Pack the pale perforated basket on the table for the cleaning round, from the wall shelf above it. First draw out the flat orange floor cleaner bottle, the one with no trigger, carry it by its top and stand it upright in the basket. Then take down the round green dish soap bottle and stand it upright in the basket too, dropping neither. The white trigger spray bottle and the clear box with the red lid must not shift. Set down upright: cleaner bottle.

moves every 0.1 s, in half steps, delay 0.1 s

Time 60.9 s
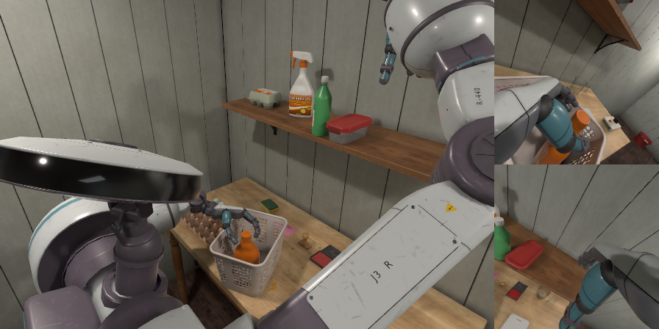C527 R595535443500600499579501561119t521486652i530630654m506630655e575546333 L495690482542545421412500453077t522490653i530392654m506394654e351675455

Lt500504500i500497500
hold
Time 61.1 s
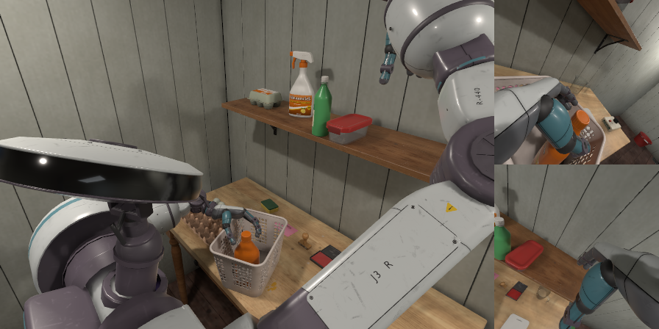C527 R595535443500600499579501561119t521486652i530630654m506630655e575546333 L495690482542545421412500453087t521495653i530388654m506388654e351675455

hold
L500498500
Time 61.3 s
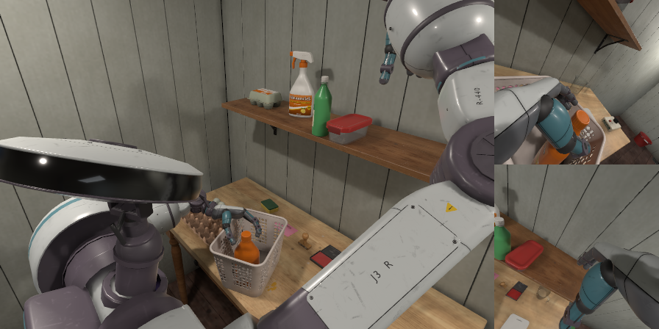C527 R595535443500600499579501561119t521486652i530630654m506630655e575546333 L495690482542545421412500453087t521496653i530388654m506388654e351675455

L499488503
L498474505
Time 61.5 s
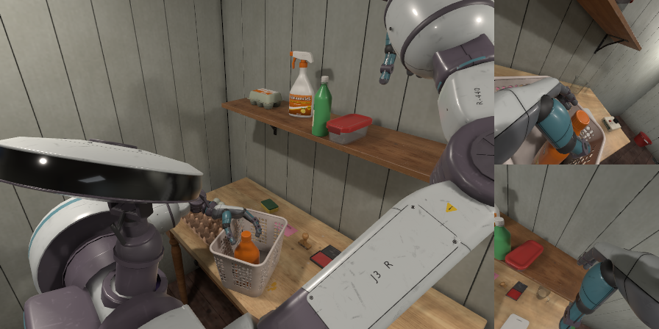C527 R595535443500600499579501561119t521486652i530630654m506630655e575546333 L495690482542545421412500453088t521496653i530388654m506388654e351675455

L497454508
L497440508
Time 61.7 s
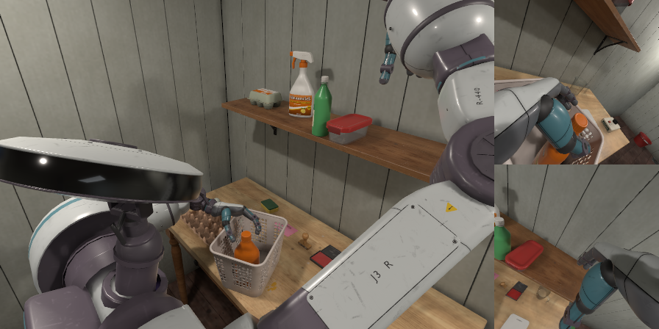C527 R595535443500600499579501561119t521486652i530630654m506630655e575546333 L494686483542545421412500453088t521496653i530388654m506388654e351674456

L498430512503498501500
L502424514503496501500e490454528
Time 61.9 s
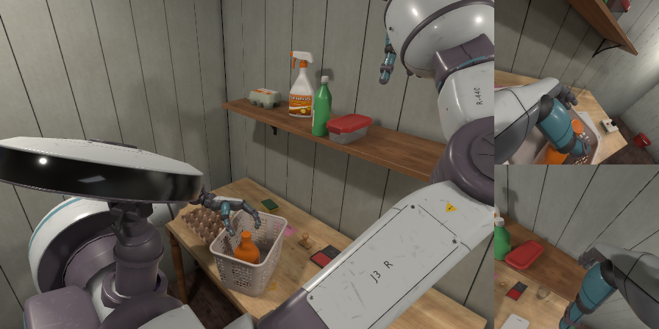C527 R595535443500600499579501561119t521486652i530630654m506630655e575546333 L494679484542546421412500453088t521496653i530388654m506388654e350671457

L509416518502492504500
L517408521505488507500
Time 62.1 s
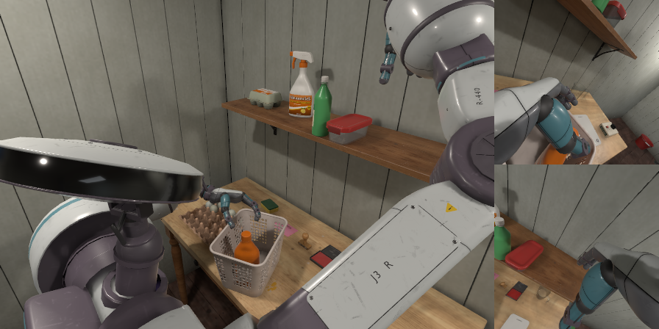C527 R595535443500600499579501561119t521486652i530630654m506630655e575546333 L494673485543547422412500452088t521496653i530388654m506388654e349666460

L524400522507484508500
L527400524508480510500
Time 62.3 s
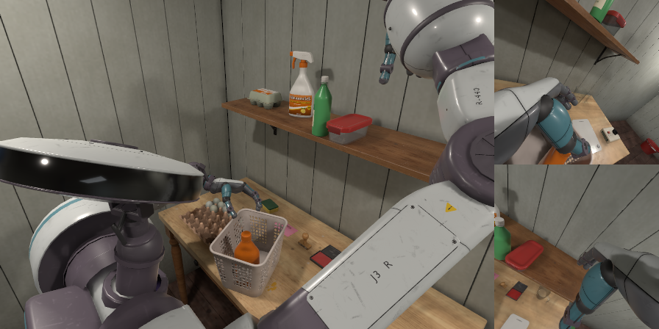C527 R595535443500600499579501561119t521486652i530630654m506630655e575546333 L497661488545550426415498447088t521496653i530388654m506388654e349659465

L530398525506478510500e497384546
L530398527508478510500e498368544
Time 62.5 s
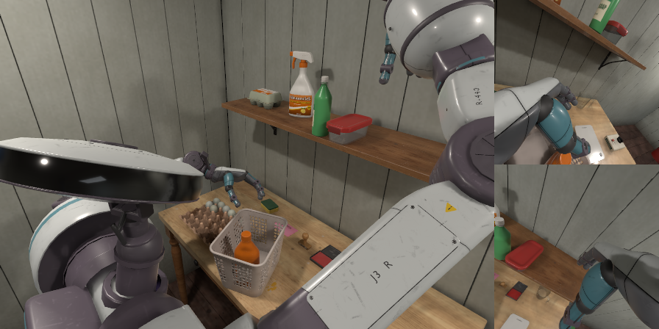C527 R595535443500600499579501561119t521486652i530630654m506630655e575546333 L500650491549554431420496440088t521496653i530388654m506388654e348649470

L527410524508482510500e502374536
L523424519507484508500e504380526
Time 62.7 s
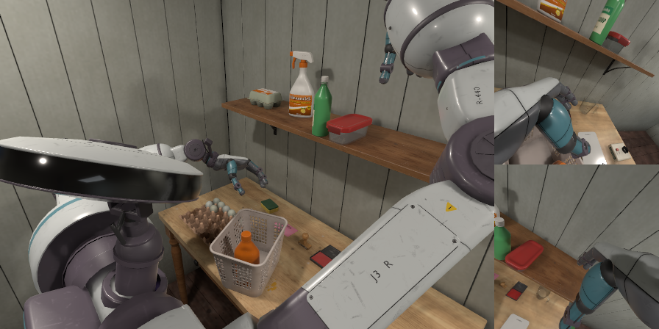C527 R595535443500600499579501561119t521486652i530630654m506630655e575545333 L503639494552558437425495434088t521496653i530388654m506388654e348634475

L521430520505484507500e502366516
L521428520505484507500e506346509
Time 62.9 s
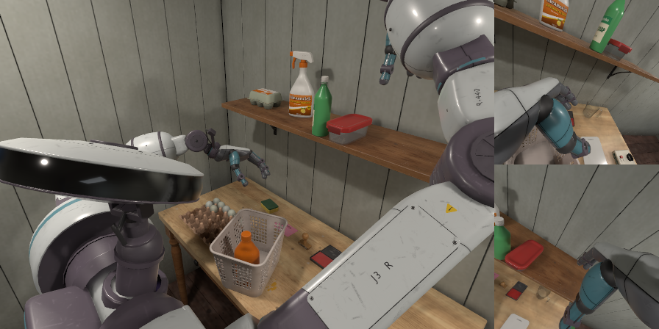C527 R595536443499600499579501561119t521486652i530630654m506630655e576546333 L506632496553561441429494430088t521496653i530388654m506388654e348621478

L521428520507484506500e514352503
L524428516507484508500e521370498
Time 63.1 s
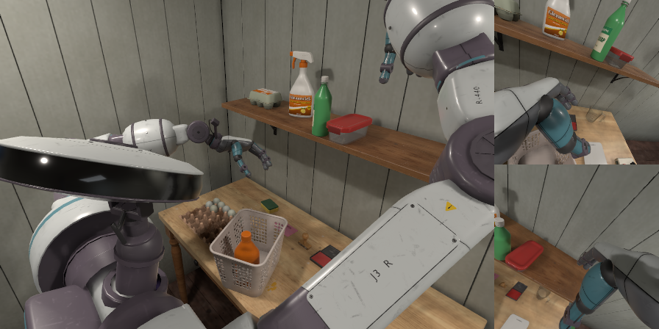C527 R595535444500600499579501561119t521486652i530630654m506630655e575545333 L508624498555563445433494426088t521496653i530388654m506388654e349604479

L529414523508482510500e531364492
L530402527509480511500e538352482
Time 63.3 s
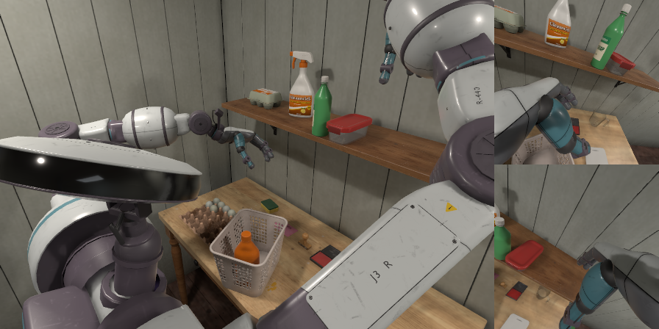C527 R595535443500600499579501561119t521486652i530630654m506630655e575545333 L511615500556566450437494422088t521496653i530388654m506388654e351589479

L533396528509478511500e546354475
L537392526509478511500e549358467
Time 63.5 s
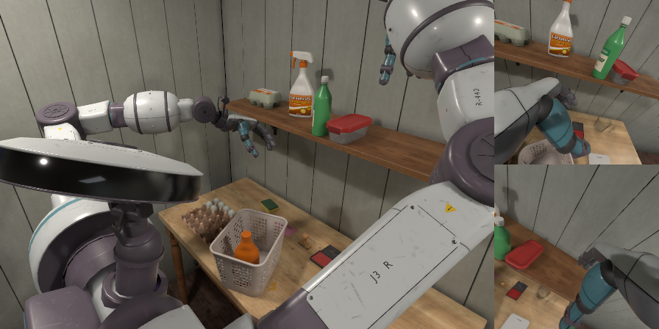C527 R595536444499600499579501561119t521486652i530630654m506630655e576546333 L513608503556569455442494419088t521496653i530388654m506388654e355574477

L537398526509478511500e558368463
L538400525511478511500e565378458
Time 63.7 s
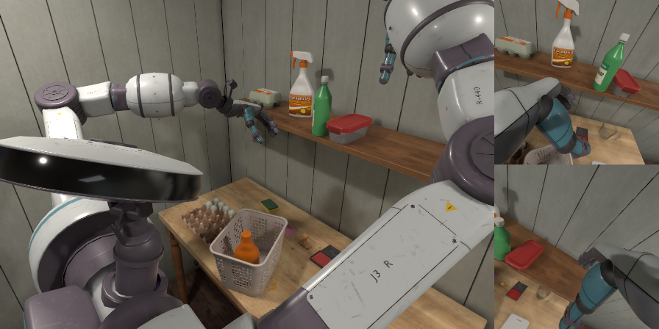C527 R595535443500600499579501561119t521486652i530630654m506630655e575545333 L518594507557574463451494413088t521496653i530388654m506388654e361558474

L544400528511478511500e571386456
L551404529509480511500e581394456
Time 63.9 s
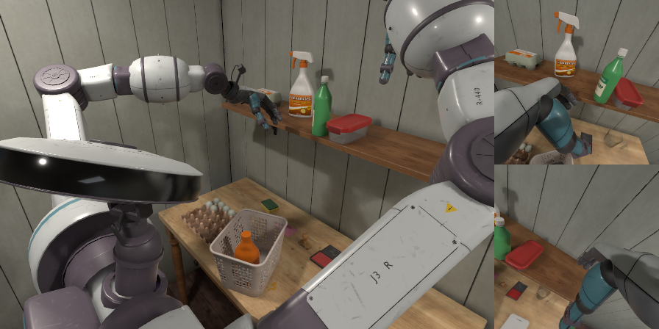C527 R595535443500600499579501561119t521486652i530630654m506630655e575546333 L522583510556577470458495409088t521496653i530388654m506388654e368545470

L560408530508480510500
L565418527508480510500e593432475
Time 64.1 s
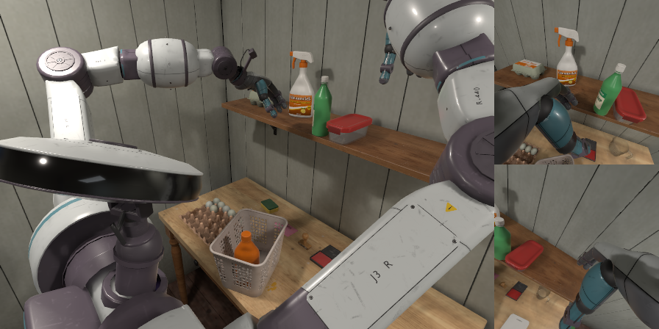C527 R595535443500600499579501561119t521486652i530630654m506630655e575546333 L526575512555579475464496407088t521496653i530388654m506388654e377534465

L573430524507482508500e591470502
L576448523507486506500e588496520
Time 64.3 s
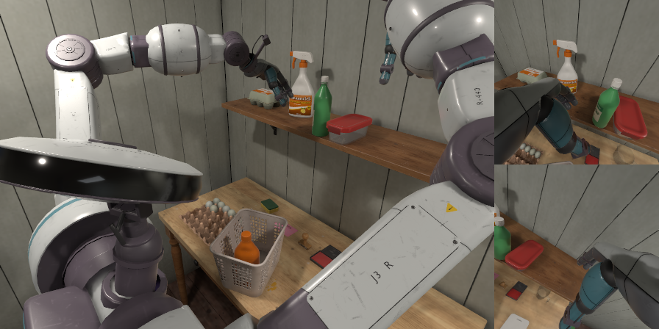C527 R595535443500600499579501561119t521486652i530630654m506630655e575546333 L535564516554583482472497404088t521496653i530388654m506388654e387526462

L574474522506490504500e579514530
L565486517505494502500e566520529
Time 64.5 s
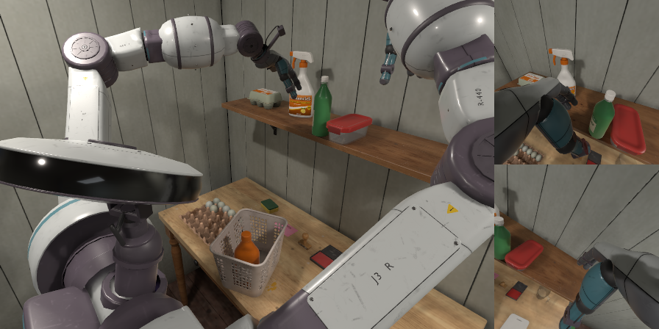C527 R595535443500600499579501561119t521486652i530630654m506630655e575546333 L544559518552584486477499403088t521496653i530388654m506388654e397526464

L548498511e546524529
L529502503e527524524
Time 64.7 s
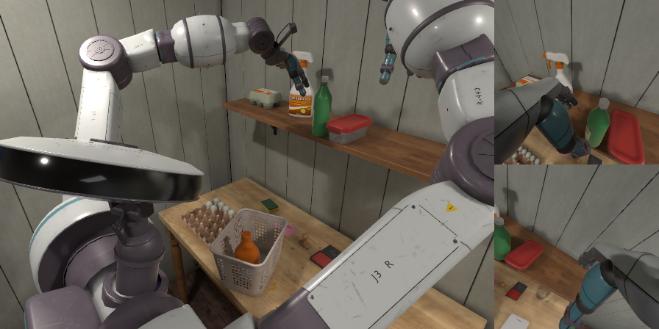C527 R595535444500600499579501561119t521486652i530630654m506630655e575546333 L549558520551585488478500402088t521496653i530388654m506388654e404528467

L512500502e512514513
Le502506506
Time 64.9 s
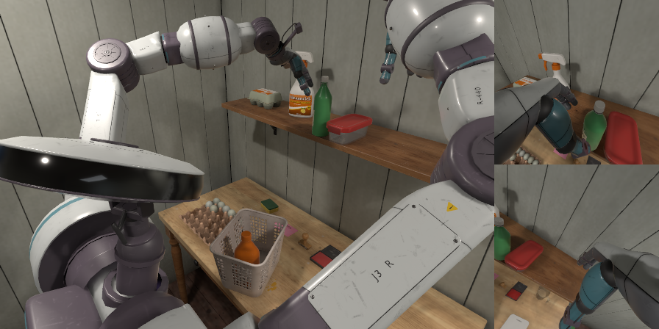C527 R595535444500600499579501561119t521486652i530630654m506630655e575545333 L553558520551585489478500402088t521496653i530388654m506388654e408530470

hold
hold
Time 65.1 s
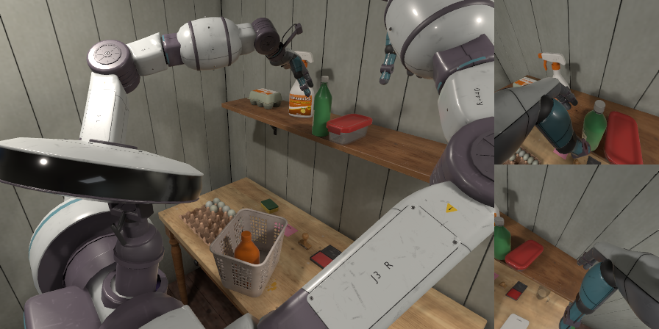C527 R595535443500600499579501561119t521486652i530630654m506630655e575546333 L553558520552585489478500402088t521496653i530388654m506388654e408531470

L500506500
hold
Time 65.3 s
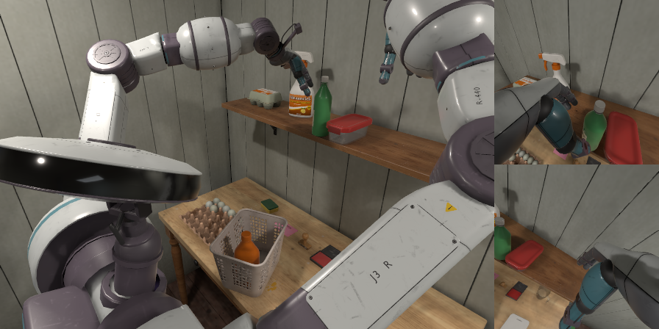C527 R595535443500600499579501561119t521486652i530630654m506630655e575546333 L553558520552585489478500402088t521496653i530388654m506388654e408531470

hold
L501502502
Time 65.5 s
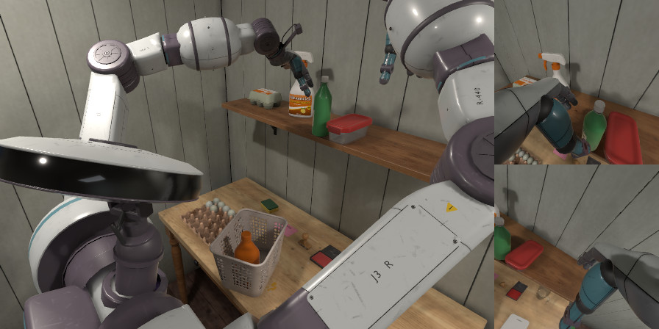C527 R595535443500600499579501561119t521486652i530630654m506630655e575546333 L553558520552585489478500402088t521496653i530388654m506388654e408531470

hold
L500502500
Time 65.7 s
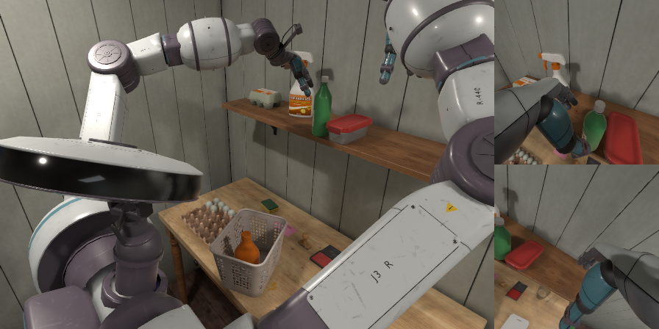C527 R595535443500600499579501561119t521486652i530630654m506630655e575546333 L553559521552585489478500402088t521496653i530388654m506388654e408531470

hold
hold
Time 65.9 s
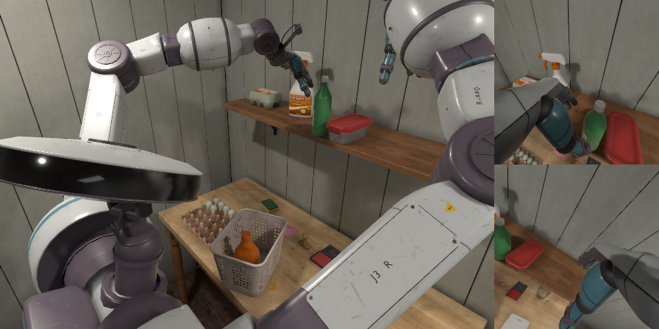C527 R595535443500600499579501561119t521486652i530630654m506630655e575546333 L553559520552585489478500402088t521496653i530388654m506388654e408531470

L510508498
L520516496
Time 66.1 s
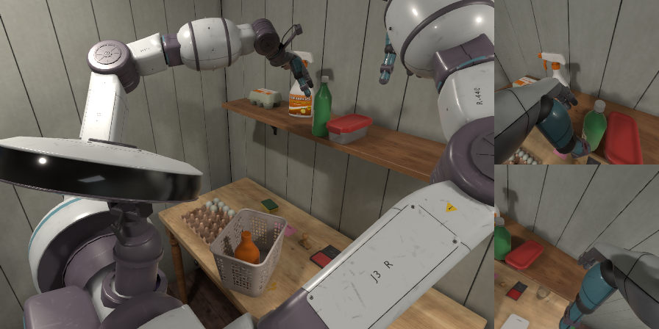C527 R595535443500600499579501561119t521486652i530630654m506630655e575546333 L553559520552585489478500402088t521496653i530388654m506388654e408531470

L532526493
L541532490e532512511
